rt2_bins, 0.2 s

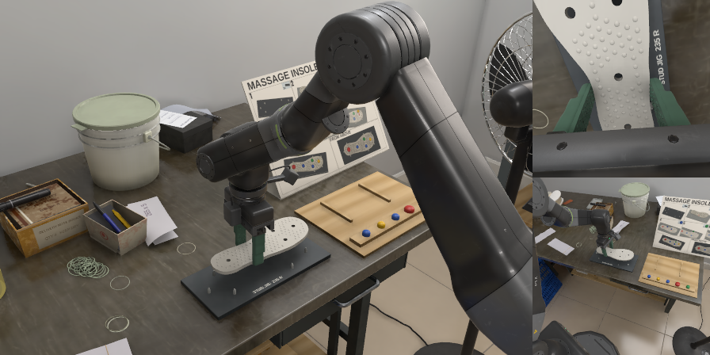R 617 185 819, 0 0 -100, -99 -15 0, 58. Base. Camera -170 473 1473, 80 -33 -51, -38 -93 0

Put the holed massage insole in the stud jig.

0 125 135 113 128 128 129 144 128 128 128
